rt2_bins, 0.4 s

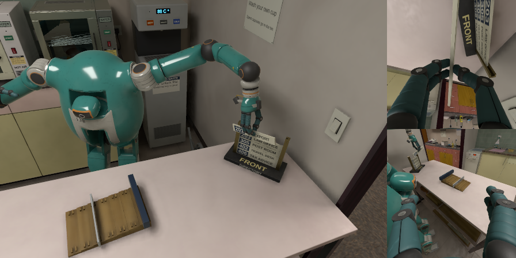R 276 -283 323, 41 86 -31, 91 -42 3, 126, tips 0 -75 146, 12 74 147, -12 74 147. L 286 706 254, 20 19 -96, -65 76 1, 0, tips 0 9 145, 12 -8 146, -12 -8 146. Base. Camera 1062 475 842, -80 0 -61, -3 100 4

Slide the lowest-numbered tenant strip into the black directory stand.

0 128 128 128 128 128 128 0 128 128 128 128 128 128 128 128 128 79 172 127 90 143 178 255 128 128 128 128 128 128 128 128 128 128 128 128
